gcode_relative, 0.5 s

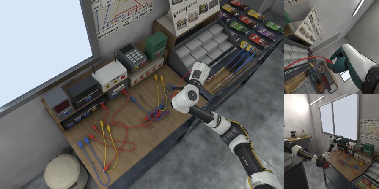R 339 -678 1178, -37 -72 -59, 21 -68 70, 1, tips 15 35 124, 16 57 126, 7 45 62, -10 43 56, -22 42 51. Base. Camera 435 8 1967, 14 -49 -86, -94 -35 5

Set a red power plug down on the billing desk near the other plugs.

G91 G1 X13.7 Y70.1 Z72.1 A-7.7 B-16.2 C8.0 S0.0
M100 (thumb) -0.5 -3.2 1.1
M100 (index) -1.0 2.0 1.0
